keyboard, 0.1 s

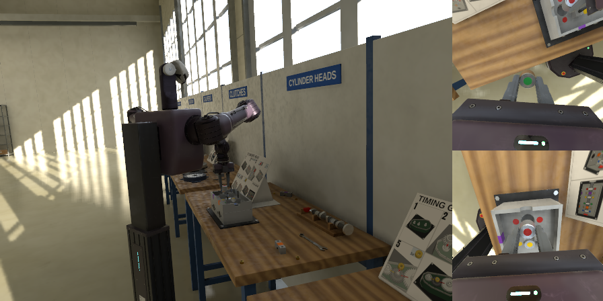R -35 429 1755, 0 100 0, 97 0 26, 30. L -200 316 1884, 12 99 -2, -19 0 -98, 31. Base. Camera 579, -1 13 99, 100 6 0

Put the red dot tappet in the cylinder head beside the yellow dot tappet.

R> f4 x9 L> x9
